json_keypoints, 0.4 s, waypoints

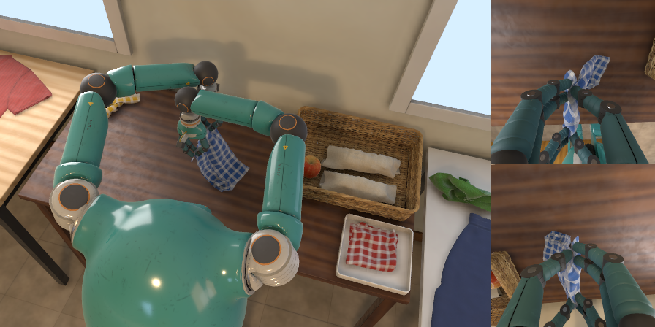R 417 95 971, 0 0 -100, 7 100 0, 0, tips 0 -9 146, 12 8 147, -12 7 148. L 526 82 973, -1 0 -100, -9 -100 0, 0, tips 0 4 146, 12 -10 147, -12 -10 148. Base. Camera -331 -268 2050, 56 15 -81, 27 -96 2
{"right": {"points": [416.9, 94.9, 1090.6, 416.6, 84.8, 970.6, 418.0, 104.7, 970.6], "thumb": [0.0, -8.9, 146.2], "index": [11.5, 7.5, 147.0], "middle": [-11.5, 6.9, 147.6]}, "left": {"points": [526.4, 81.6, 1092.7, 524.8, 71.9, 972.7, 526.7, 91.8, 972.7], "thumb": [0.0, 4.3, 145.8], "index": [11.5, -9.8, 147.4], "middle": [-11.5, -10.3, 147.6]}, "base": [0.0, 0.0, 0.000]}

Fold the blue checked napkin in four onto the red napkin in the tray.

{"right": {"points": [407.1, 52.5, 1155.7, 403.6, 41.6, 1035.8, 402.0, 61.8, 1035.7], "thumb": [0.0, -0.2, 142.6], "index": [11.5, 1.5, 144.6], "middle": [-11.5, 0.1, 144.8]}, "left": {"points": [516.2, 55.3, 1155.2, 512.3, 45.9, 1035.3, 511.1, 65.8, 1035.4], "thumb": [0.0, -3.5, 142.3], "index": [11.5, -2.7, 144.9], "middle": [-11.5, -2.2, 144.6]}}
